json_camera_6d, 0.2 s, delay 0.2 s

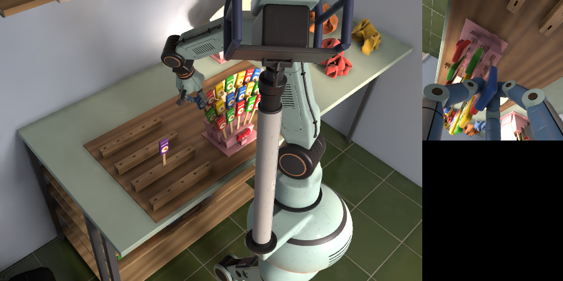R -43 -144 1494, 24 46 85, -67 -55 49, 6, tips 0 -19 146, 5 4 146, -6 4 145. Base. Camera 1242, 6 -68 -73
{"arm": {"position": [-0.043, -0.144, 1.494], "rotation": [-0.700, 0.692, -0.177, -0.672, -0.554, 0.492], "gripper": 0.006, "thumb": [0.000, -0.019, 0.146], "index": [0.005, 0.004, 0.146], "middle": [-0.006, 0.004, 0.145]}, "base": [0.000, 0.000, 0.000]}

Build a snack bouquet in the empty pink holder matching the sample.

{"arm": {"position": [-0.042, -0.134, 1.514], "rotation": [-0.695, 0.701, -0.159, -0.665, -0.544, 0.511], "gripper": 0.003, "thumb": [0.000, -0.004, 0.140], "index": [-0.011, -0.007, 0.133], "middle": [0.010, -0.005, 0.134]}, "base": [0.000, 0.000, 0.000]}
